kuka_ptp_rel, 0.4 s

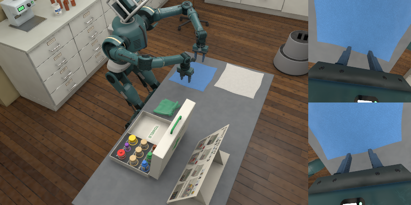R joints 100 17 -113 85 -75 66 -23, 494 -38 56, 0 10 -100, 100 -8 -1, 50. L joints 95 45 -106 94 -83 73 -39, 494 211 55, 1 -10 -100, -100 -7 0, 49. Torso joints 334. Base. Camera 1055 -1300 1343, -38 56 -74, 87 49 -8

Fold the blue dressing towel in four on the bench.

R: PTP_REL {A1 -1.69, A2 -0.84, A3 -0.31, A4 -1.31, A5 -1.05, A6 -0.90, A7 -2.99}
L: PTP_REL {A1 -1.37, A2 -0.70, A3 -0.41, A4 -1.20, A5 -0.99, A6 -0.79, A7 -3.99}
